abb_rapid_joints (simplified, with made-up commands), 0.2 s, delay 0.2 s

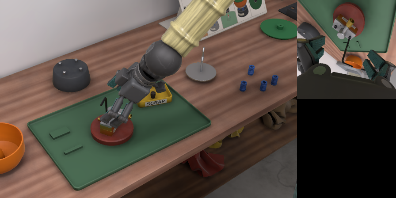R joints 144 2 39 117 -102 -25 80, 698 120 134, 55 22 -81, -58 80 -18, 112. Torso joints 572. Camera -2 807 957, 50 -59 -63, -75 -66 3
MoveAbsJ [144.4,1.8,39.0,117.4,-101.5,-25.2,79.8], v10, fine, tool0;
g_MoveTo 112.0;
Set_torso [572.4];

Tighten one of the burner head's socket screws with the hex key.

MoveAbsJ [140.9,4.7,44.2,111.7,-76.4,-33.8,35.4], v150, fine, tool0;
